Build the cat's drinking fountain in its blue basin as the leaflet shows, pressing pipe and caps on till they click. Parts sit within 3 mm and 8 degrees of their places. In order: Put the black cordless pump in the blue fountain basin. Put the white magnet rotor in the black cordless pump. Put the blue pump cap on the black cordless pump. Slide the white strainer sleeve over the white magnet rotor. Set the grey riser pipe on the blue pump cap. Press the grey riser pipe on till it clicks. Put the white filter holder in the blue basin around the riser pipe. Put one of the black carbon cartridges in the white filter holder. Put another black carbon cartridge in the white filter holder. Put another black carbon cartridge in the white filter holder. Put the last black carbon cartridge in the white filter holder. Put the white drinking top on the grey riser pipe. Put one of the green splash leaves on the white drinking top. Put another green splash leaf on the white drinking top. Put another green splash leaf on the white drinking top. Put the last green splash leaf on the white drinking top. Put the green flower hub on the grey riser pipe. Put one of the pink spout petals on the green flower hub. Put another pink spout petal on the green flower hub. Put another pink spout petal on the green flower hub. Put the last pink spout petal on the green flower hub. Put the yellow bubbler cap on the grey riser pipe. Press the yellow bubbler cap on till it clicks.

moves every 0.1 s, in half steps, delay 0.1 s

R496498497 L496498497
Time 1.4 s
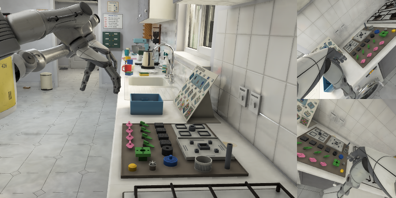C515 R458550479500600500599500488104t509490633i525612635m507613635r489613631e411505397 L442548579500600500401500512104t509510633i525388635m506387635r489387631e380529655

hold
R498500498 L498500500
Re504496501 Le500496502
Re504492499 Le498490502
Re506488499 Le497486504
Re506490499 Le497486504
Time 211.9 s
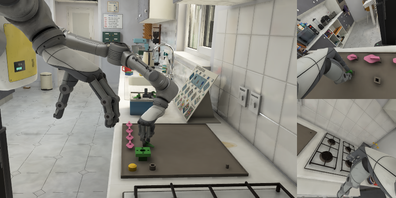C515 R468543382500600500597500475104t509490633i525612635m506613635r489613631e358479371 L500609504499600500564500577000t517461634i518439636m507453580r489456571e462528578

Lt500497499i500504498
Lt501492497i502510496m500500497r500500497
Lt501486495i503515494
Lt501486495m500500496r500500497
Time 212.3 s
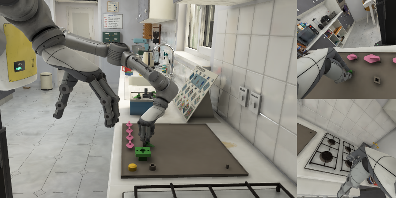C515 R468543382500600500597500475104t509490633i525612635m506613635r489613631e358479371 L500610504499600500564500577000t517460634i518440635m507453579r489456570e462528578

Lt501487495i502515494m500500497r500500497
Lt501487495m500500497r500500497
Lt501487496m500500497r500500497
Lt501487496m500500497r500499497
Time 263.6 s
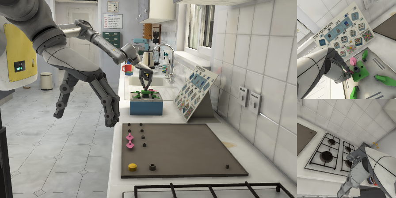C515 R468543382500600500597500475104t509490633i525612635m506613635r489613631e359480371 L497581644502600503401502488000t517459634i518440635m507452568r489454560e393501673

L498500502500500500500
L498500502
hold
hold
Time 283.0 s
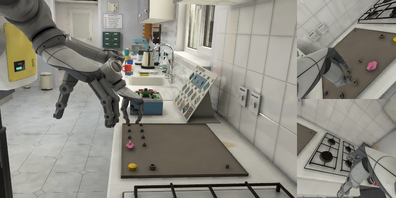C515 R468543382500600500597500475104t509490633i525612635m506613635r489613631e359479371 L485596514499600500400499503012t515469634i517429635m507454580r489456571e454544604

L493540424502474498500e506540392
L494538457502488498500
L496524485500496498500
hold
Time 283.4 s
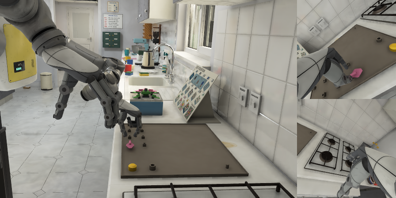C515 R468543382500600500597500475104t509490633i525612635m506613635r489613631e359480371 L484603503499600501400499490012t515469634i517429635m507454580r489456571e454550589

L498502502
hold
Li499500500
L498506502t501496500i500503500
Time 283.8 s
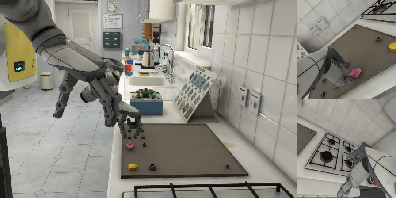C515 R468543382500600500597500475104t509490633i525612635m506613635r489613631e359480371 L484604503500600501400500490012t515469634i517429635m507454580r489456571e454550589

L498514502i500504500
L498520502t500496500i500504500
L498520502t500497500i500504500
L498516502t500497500i500504500
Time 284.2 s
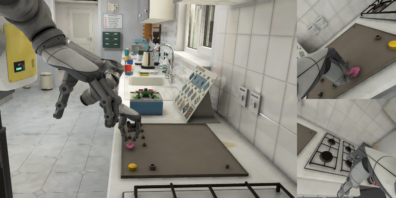C515 R468543382500600500597500475104t509490633i525612635m506613635r489613631e359480371 L484608502500600501400500490005t516465634i517434635m507453580r489456571e453552589

L498510502t501497500i501504500
Lt501496500i501504500
Li500504500
Lt500496500i500505500
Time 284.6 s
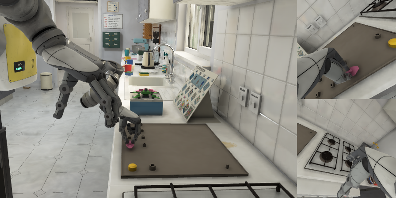C515 R468543382500600500597500475104t509490633i525612635m506613635r489613631e359480371 L484609502500600501400500490000t517461634i517438636m507453580r489456571e452553589

Lt500496500
Lt500496499i501505498
Lt501491497i502510496m500500497r500500497
Lt501486494i503515493
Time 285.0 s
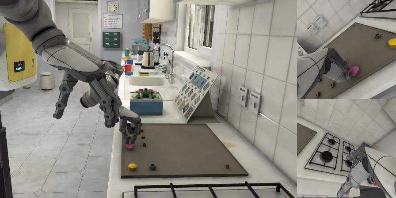C515 R468543382500600500597500475104t509490633i525612635m506613635r489613631e359480371 L484609502500600501400500490000t517460634i517439636m507453579r489456571e452553589

Lt501486495i503515494m500500496r500500497
Lt501486495i502516494m500500497r500500497
L498500502t501486495i502516494m500500497r500500497
Lt501487496i502515495m500500497r500500497
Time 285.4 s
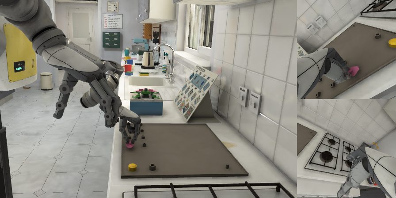C515 R468543382500600500597500475104t509490633i525612635m506613635r489613631e359480371 L484609503500600501400500490000t517459634i517439635m507453575r489456566e452553589

L498496502t501486495i503516494m500500497r500499497
L498490502t501486495m500500497r500499497
L498480502t501488496i503514495m500500497r500499497
L498468502t501487495i502515494m500500497e508482499
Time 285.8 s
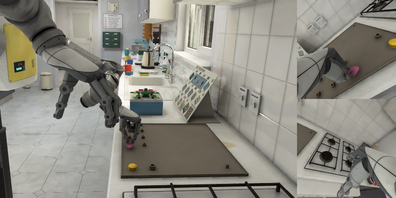C515 R468543382500600500597500475104t509490633i525612635m506613635r489613631e359480371 L484608503500600501400500490000t517459634i518439636m507453571r489455562e453553589

L499456506t501486495i502516494m500499497r500499498e512474504
L500446516t501488496i502514495e512470512
L503444549502500502500t500492498i501509497m500499498r500499499e510466542
L510444586503500505500t500493498i501508497m500499500
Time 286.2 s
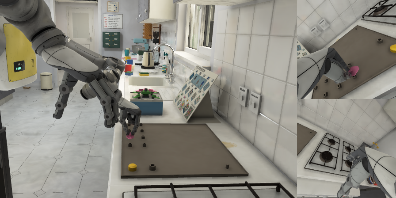C515 R468543382500600500597500475104t509490633i525612635m506613635r489613631e359479371 L484597507500600501400500490000t517459634i517440636m507452568r489454560e455547594

L514452613505500505500t500491497i501509497
L514460627505500505500t501489496i502510496e484460609
L513468631505500505500t501488496i502512496e476458612
L513472631505500505500t501487496i503514495e468456611
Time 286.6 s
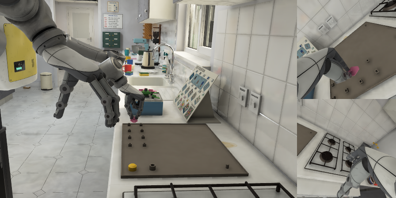C515 R468543382500600500597500475104t509490633i525612635m506613635r489613631e359479371 L488589532497600504400497491000t517459634i517440636m507451568r489454560e452538616

L513474631505500505500t501486495i503515494m500500499e458456609
L515474632505500505500t501485495i502515494e451454604
L515476634505500505500t501485495e445448597
L515476634505500505500t501486495e440446590
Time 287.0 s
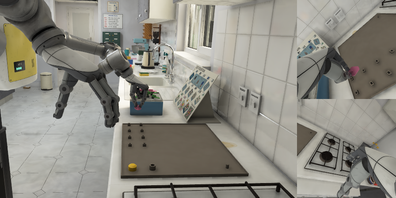C515 R468543382500600500597500475104t509490633i525612635m506613635r489613631e359480371 L491584560494600508401494491000t517459634i517440635m507451568r489454560e441528639

L513474631505500505500t501486495e438444582
L515474632506500503500t501486495
L515476632506500503500t501486495
L514476629505500505500t501486495
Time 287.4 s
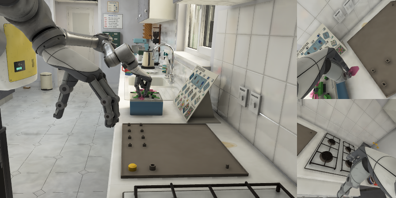C515 R468543382500600500597500475104t509490633i525612635m506613635r489613631e359480371 L494579588491599512401492491000t517459634i517440635m507451567r489454560e426517656

L514478629505500505500t501486495
L515480632506500503500t501486495e439450542
L514488627504500503500t501486495e445456532
L511494617504500503500t501486495e454470524
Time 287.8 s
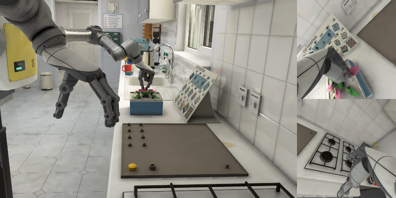C515 R468543382500600500597500475104t509490633i525612635m506613635r489613631e359479371 L497575615487598515401489491000t517459634i517440635m507451567r489454560e413506665

L507510588t501486495e469488516
L505524551t501486495e489502505
L503520523t501486495
L499510506t501486495
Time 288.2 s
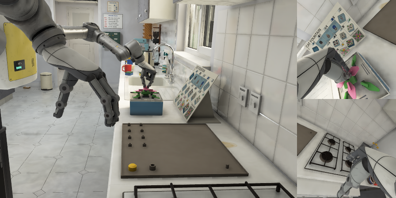C515 R468543383500600500597500475104t509490633i525612635m506613635r489613631e359479371 L499578628486598516401488491000t517459634i517440635m507451567r489454560e408505667

Lt501486495
L496498499502500500500t501486495
L496498499t501486495
Lt501485495
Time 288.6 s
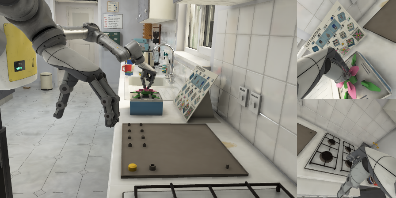C515 R468543382500600500597500475104t509490633i525612635m506613635r489613631e359479371 L499579628486598517401488491000t517459634i517440635m507451567r489454560e408505667

Lt501485495
L498500500504498499500t501486495
L498498498513496496500t501486495
L497498495517494496500t501486495
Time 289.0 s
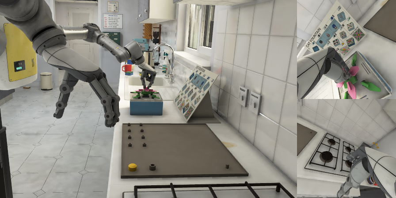C515 R468543382500600500597500475104t509490633i525612635m506613635r489613631e359479371 L499579628487597521401490489000t517459634i517440635m507451567r489454560e409506667

L497498495517494496500t501486495
L498504498512496498500t501485495
L498508502t501485495
L498510502t501486495
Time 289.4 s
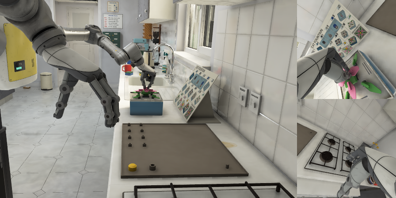C515 R468543382500600500597500475104t509490633i525612635m506613635r489613631e359479371 L499579628488595529401492485000t517459634i517440635m507451567r489454560e412508666

L498508502t501486495
L498506502t501486495
L498504500t501485495
L500502498t501486495
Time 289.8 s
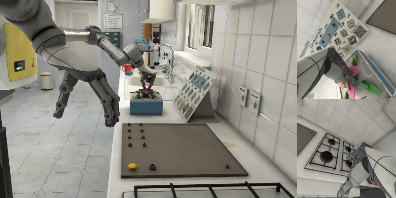C515 R468543382500600500597500475104t509490633i525612635m506613635r489613631e359479371 L499581628488595529401492485000t517459634i517440635m507451567r489454560e412509666

L503502494t501486495
L500502500491500493500t500486495
L495500507480500485500t500487495i502513495
L488496514476500482500t500489496i502511496
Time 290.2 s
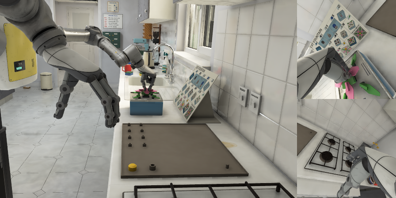C515 R468543382500600500597500475104t509490633i525612635m506613635r489613631e359479371 L499581628493597522401496485000t517459634i517440635m507451567r489454560e409509667

L486496514478500483500t500488496i502512496
L489498508486500488500t500486495i502514495
Lt500485495
Lt500485495i503515494
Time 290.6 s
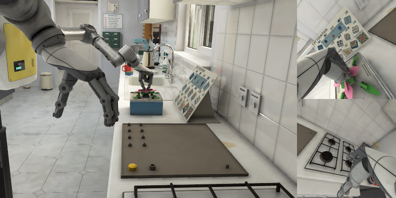C515 R468542382500600500597500475104t509490633i525612635m506613635r489613631e359479371 L498581629501599512401503486000t517459634i517440636m507451567r489454560e402507670

Lt500485495
Lt500486495
Lt500486495
Lt500490497i501510497
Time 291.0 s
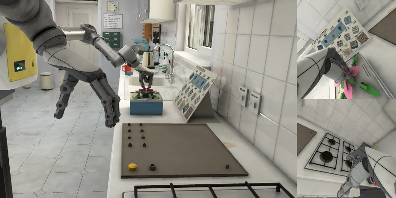C515 R468543382500600500597500475104t509490633i525612635m506613635r489613631e359479371 L498581629501599512401503486000t517459634i518440636m507451567r489454560e402507670

L498502502496498497500t499493498i500506498m500500501
L497508504494494497500t499494498r500500501
L497510504494494499500t500493498m500501502
L498508502496496499500t499493498i501508498
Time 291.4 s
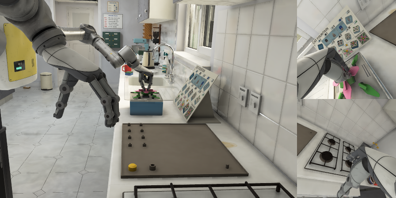C515 R468543382500600500597500475104t509490633i525612635m506613635r489613631e359479371 L498583629502600509402504483000t517459634i517439636m507452569r489454561e402508670

Lt499492497i501508497
Lt499492498
Lt500491497i502509497m500499499
Lt500491497r500500499
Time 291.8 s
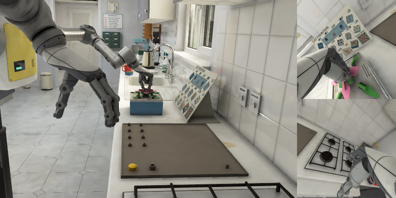C515 R468543382500600500597500475104t509490633i525612635m506613635r489613631e359479371 L498583629502600508402504482000t517459634i517439636m507452569r489454561e402508670

Lt499492497i501508497
Lt500497499i500504499
Lt500501500i499500500m500501501r500500501
Li500499500
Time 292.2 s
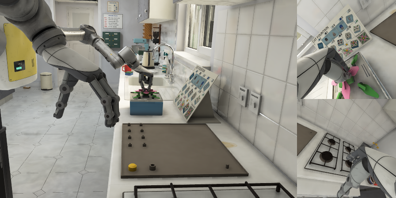C515 R468543382500600500597500475104t509490633i525612635m506613635r489613631e359479371 L498583629502600508402504482000t517461634i517438636m507452570r489454561e402508670

Lt500501500
Lt500501500i500499500
Lt500503500i500498500
Lt499507500i499493499m500500502r500501502
Lt498511500i498489499m500502504r500502505
Lt498511500i499487499m500503505r500502507
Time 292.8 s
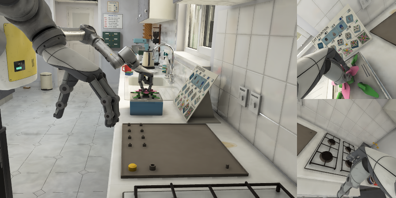C515 R468543382500600500597500475104t509490633i525612635m506613635r489613631e359479371 L498583629502600508402504482009t516467634i516432635m507453572r489455564e402508670

Lt499510500i500489500m500502505r500501506
Lt498509500i500491501m499500502r500501504
Lt499509500i500492501m499498505
Lr500500502
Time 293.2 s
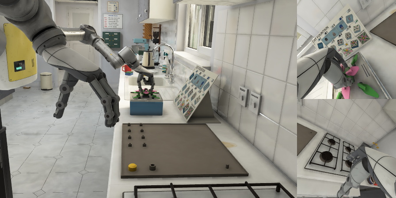C515 R468543382500600500597500475104t509490633i525612635m506613635r489613631e359479371 L498583629502600508402504482027t514480634i516418636m507454577r489457570e402508670

hold
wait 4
L498496500
hold
L498496502
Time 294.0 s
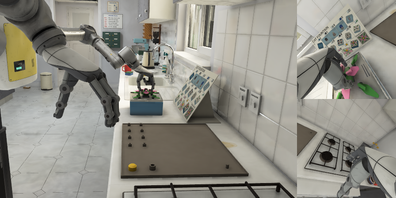C515 R468543382500600500597500475104t509490633i525612635m506613635r489613631e359479371 L498583629502600508402504482032t513483634i516416636m506453580r489456571e402508670

L498494502
L498478500
L497458493
L496452461500506500500
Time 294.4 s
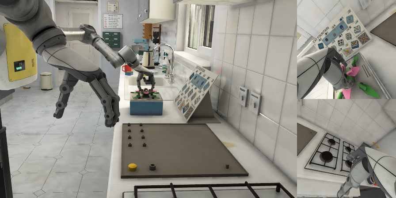C515 R468543382500600500597500475104t509490633i525612635m506613635r489613631e359479371 L498580629502600508402504482032t513483634i516416636m506453580r489456571e401506670

L493460420500512500500
Re504502501 L491480392500518500500e547518481
L493498380500520502500e563532473
L494510376498520502500e568546465
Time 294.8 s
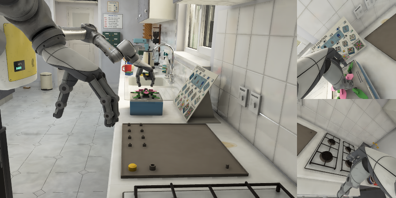C515 R468543382500600500597500475104t509490633i525612635m506613635r489613631e359479371 L497574611503600508400504491032t513483634i516415636m506453580r489456571e410509667

L492518376498520502500e569552459
L490520375498520500500e572550452
L490518375498520500500
L490522377498520502500
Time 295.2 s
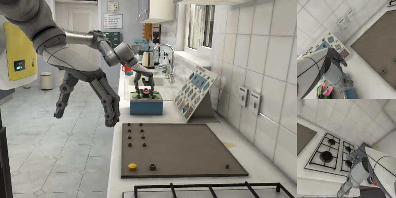C515 R468543382500600500597500475104t509490633i525612635m506613635r489613631e359479371 L496578584504600507400503506032t513483634i516415636m506453580r489456572e424519657

L492520378498522502500
L492520378498522502500e565544431
L490520377496520499500e564536422
L490520377496520499500
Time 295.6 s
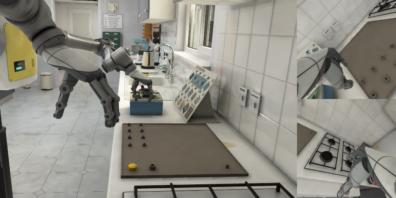C515 R468543382500600500597500475104t509490633i525612635m506613635r489613631e359479371 L495582557503600505402502521032t513483634i516415636m506453580r489456572e438529642

L491520379498520502500
L492520378498520502500
L492518378498520500500e546528406
L490518377498522500500e540524407
